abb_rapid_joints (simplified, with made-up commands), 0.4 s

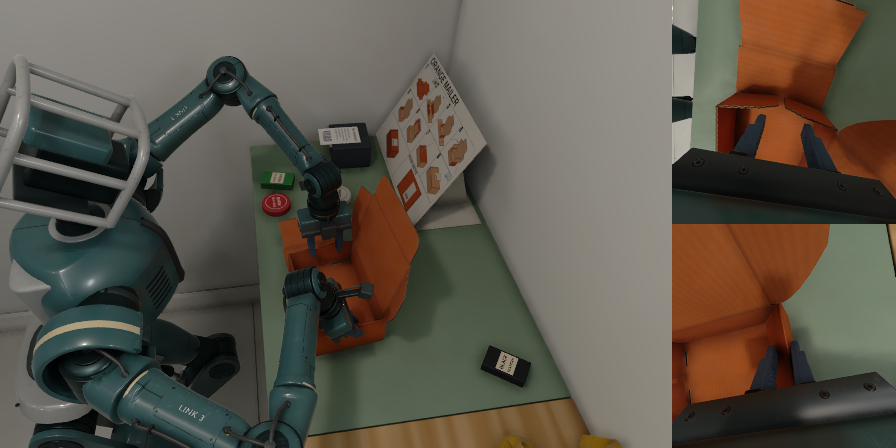R joints 89 42 -89 118 -117 78 -105, 485 -117 64, 47 10 -88, 7 -99 -8, 20. L joints 120 23 -123 97 116 -68 155, 466 95 74, 2 0 -100, 100 6 2, 50. Torso joints 255. Base. Camera 312 -720 991, 15 69 -71, 98 -21 1
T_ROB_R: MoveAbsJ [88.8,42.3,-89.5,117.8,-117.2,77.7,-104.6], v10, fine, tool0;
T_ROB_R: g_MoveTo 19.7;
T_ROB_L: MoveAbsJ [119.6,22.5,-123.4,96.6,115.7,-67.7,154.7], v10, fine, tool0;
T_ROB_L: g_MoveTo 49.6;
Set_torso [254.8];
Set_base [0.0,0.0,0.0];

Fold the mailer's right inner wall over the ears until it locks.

T_ROB_R: MoveAbsJ [88.1,42.1,-89.9,117.1,-116.8,76.9,-105.6], v20, fine, tool0;
T_ROB_R: g_MoveTo 8.5;
T_ROB_L: MoveAbsJ [119.5,22.5,-123.4,96.4,115.8,-67.7,154.5], v10, fine, tool0;
